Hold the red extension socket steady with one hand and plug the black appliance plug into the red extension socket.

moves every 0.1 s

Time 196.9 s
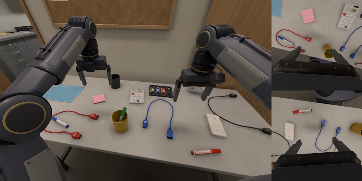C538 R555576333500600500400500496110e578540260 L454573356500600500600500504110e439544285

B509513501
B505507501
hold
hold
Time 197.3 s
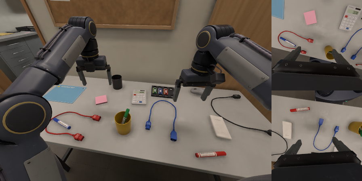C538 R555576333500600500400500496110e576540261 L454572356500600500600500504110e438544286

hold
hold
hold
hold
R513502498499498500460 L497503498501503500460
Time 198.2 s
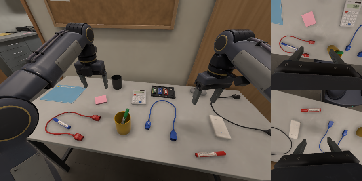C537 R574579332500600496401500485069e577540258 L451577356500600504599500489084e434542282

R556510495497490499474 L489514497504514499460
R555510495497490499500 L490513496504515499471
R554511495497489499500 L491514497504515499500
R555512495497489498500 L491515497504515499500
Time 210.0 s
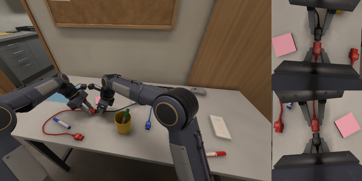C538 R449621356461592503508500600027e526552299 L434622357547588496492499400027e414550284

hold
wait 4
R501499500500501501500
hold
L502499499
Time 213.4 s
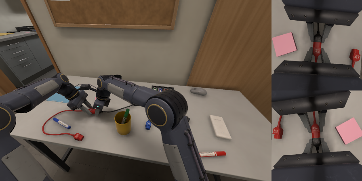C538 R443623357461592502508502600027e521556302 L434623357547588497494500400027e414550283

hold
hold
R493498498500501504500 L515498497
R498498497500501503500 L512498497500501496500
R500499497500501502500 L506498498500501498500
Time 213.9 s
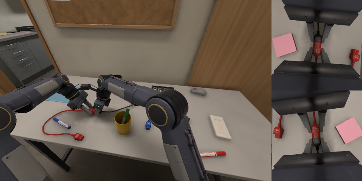C538 R443623356461592501508502600027e522555301 L434623357548588497493500400027e414550283

R501499498500501500500 L500498499500501500500
R502499499 L497499499
R504499499 L497499499
L497499500
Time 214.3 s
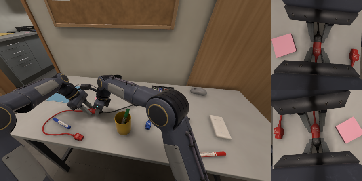C538 R443623356461592502509502600027e522555301 L434622357548588496492500400027e414551284

hold
hold
hold
R502506499 L499506499501500500500
R501512499501500500500 L500512499
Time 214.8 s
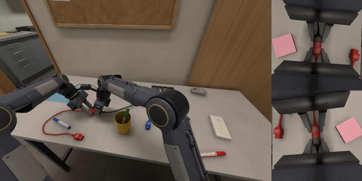C538 R443623356461592502509502600027e521555301 L434623357548588496492500400027e414551284

R501512499 L501512499
R501507499 L501507499501500500500
R501503499 L501503499
hold
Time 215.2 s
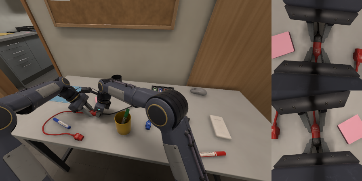C538 R443627356461592503509501600027e521555301 L434627357548587497492501400027e413551284

hold
hold
R501500499500499500521 L501499500500500500521
hold
R501499499500500500500
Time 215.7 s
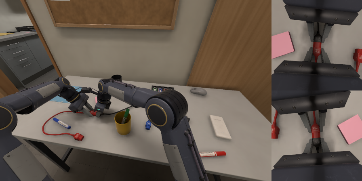C538 R443627356461592503509501600031e521556301 L434627357548587497492501400027e413551285

L501499499
hold
hold
hold
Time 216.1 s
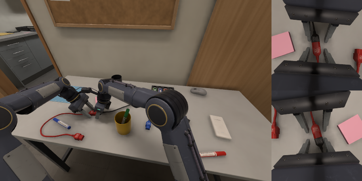C538 R443627356461592503509501600048e521555301 L434627357549587497492501400048e413551284

hold
R502493499 L499493499
R505482499 L496482499
R511470498 L491469500
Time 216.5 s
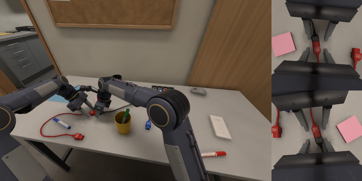C538 R444623356461592503509501600048e522555301 L433623357549587497492501400048e413551284

R517460498 L486460501
R521455498 L481455501
R524455497 L478455501
R522462497 L479463500
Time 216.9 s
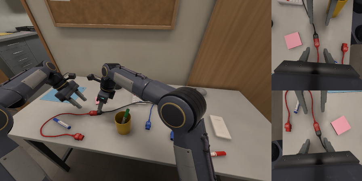C538 R453605355461592503509500600048e528549296 L424605358548587497492501400048e413550283

R519470498 L483471500
R512482498 L489482500
R507491499 L496491500
hold
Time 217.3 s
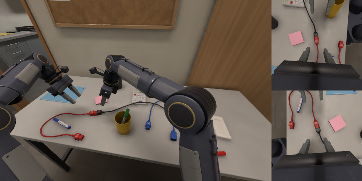C538 R457599355461592503509501600048e532547294 L420599358548587497492501400048e412551284

R501500499
hold
hold
hold
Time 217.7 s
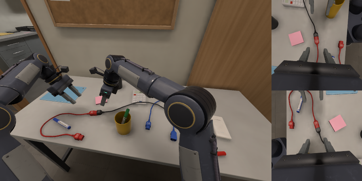C538 R457599355461592503509501600048e532547294 L420599358549587497492501400048e412551284

hold
hold
hold
hold
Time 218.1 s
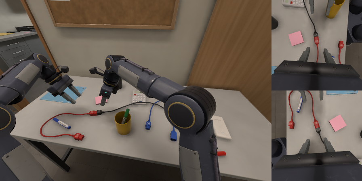C538 R457599355461592503509501600048e532547294 L420599358549587497492501400048e412551284

done
